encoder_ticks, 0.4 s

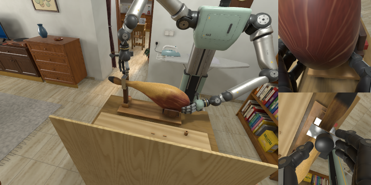R joints -31 135 -15 96 -32 32 -96, 447 -576 346, -2 0 -100, -80 -60 2, 44, tips 0 -32 145, 23 29 146, 0 30 147, -23 29 147. L joints 38 25 -97 81 7 11 111, 442 -137 113, 24 -92 -31, -93 -13 -33, 83, tips 0 52 144, 23 -61 147, 0 -49 147, -23 -28 146. Torso joints 909. Base. Camera 1204 -297 746, -79 -18 -59, -25 97 4
1693,3585,1873,3145,1679,2416,961,44,0,-32,145,23,29,146,0,30,147,-23,29,147,2479,2336,950,2975,2124,2169,3306,83,0,52,144,23,-61,147,0,-49,147,-23,-28,146,909,0,0,2048

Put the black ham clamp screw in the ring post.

1687,3618,1837,3160,1743,2411,397,44,0,-32,145,23,28,146,0,30,147,-23,29,147,2478,2336,950,2975,2126,2169,3306,69,0,41,144,23,-56,148,0,-44,147,-23,-27,146,910,0,0,2048
